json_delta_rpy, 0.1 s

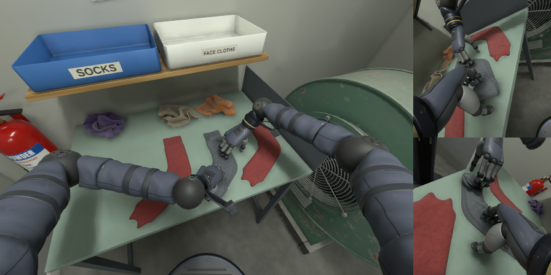R 552 -116 817, -1 2 -100, -47 88 2, 62, tips 15 8 124, 22 85 125, 4 85 125, -12 86 122, -28 88 109. L 388 -27 834, 6 -3 -100, -89 46 -6, 67, tips 15 -6 124, 21 -88 125, 4 -88 125, -13 -89 122, -27 -90 109. Base. Head 0 49. Camera 128 0 1400, 66 0 -75, 0 -100 0

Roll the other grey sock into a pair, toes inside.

{"right": {"grip": 0.64}, "left": {"position": {"x": 0.2, "y": -0.2, "z": -3.9}, "rotation": {"roll": 0.0, "pitch": -0.3, "yaw": 0.0}}}
